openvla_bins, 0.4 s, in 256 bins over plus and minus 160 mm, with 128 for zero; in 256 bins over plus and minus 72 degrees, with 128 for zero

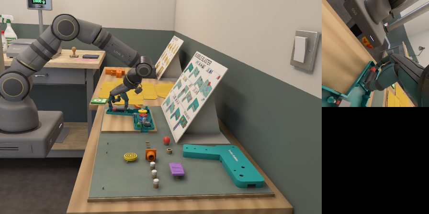R -176 1 1260, -2 84 54, -100 -7 7, 29, tips 13 11 105, 13 68 105, 5 38 53. Base. Camera 442, 5 -95 -30

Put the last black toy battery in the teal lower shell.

128 128 127 128 128 128 43 128 128 128 128 128 128 128 128 128 128 128 128
